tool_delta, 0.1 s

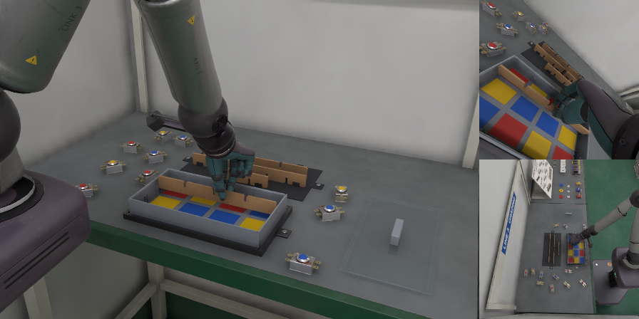R -29 454 806, 1 100 3, 34 -3 94, 0, tips 15 39 125, 24 55 125, 6 53 126, -10 43 56, -22 41 51. Camera 501, 0 43 90, 100 0 0

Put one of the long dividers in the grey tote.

R500499502t499509497i499496498m499495497r500500501l500500500
